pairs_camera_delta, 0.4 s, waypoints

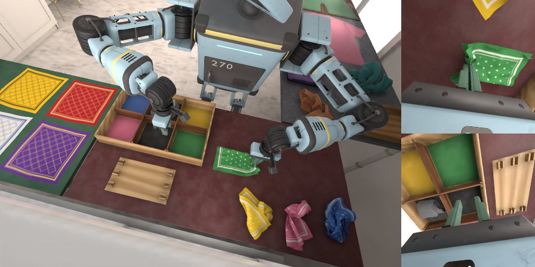R -136 -21 726, -8 51 86, -23 83 -51, 30. L 245 124 798, -9 51 86, -97 -23 3, 2. Base. Camera 793, 9 -51 -86

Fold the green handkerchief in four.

R: position x=+0 y=+0 z=+0 | L: position x=-17 y=-29 z=-38 rotation rx=-0.1 ry=-0.3 rz=-0.4 grip=+1
